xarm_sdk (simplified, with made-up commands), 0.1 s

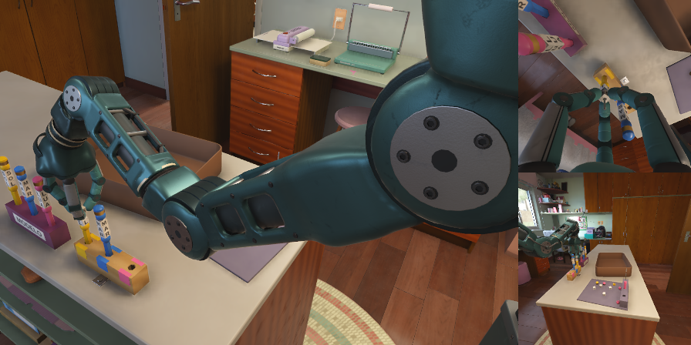R 609 -201 138, 0 0 -100, -99 -13 0, 13, tips 0 -14 152, 13 7 152, -13 8 152. Base. Camera 158 244 614, 20 -80 -56, -96 -28 6
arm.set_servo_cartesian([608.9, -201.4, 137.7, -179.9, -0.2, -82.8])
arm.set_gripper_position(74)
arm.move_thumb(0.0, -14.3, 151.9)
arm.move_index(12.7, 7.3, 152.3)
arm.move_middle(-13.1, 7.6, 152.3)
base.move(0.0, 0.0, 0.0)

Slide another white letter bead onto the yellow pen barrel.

arm.set_servo_cartesian([608.9, -200.5, 127.7, -179.8, -0.3, -82.8])
arm.set_gripper_position(0)
arm.move_thumb(0.0, -9.7, 149.7)
arm.move_index(6.9, 4.4, 149.6)
arm.move_middle(-6.1, 3.1, 149.1)
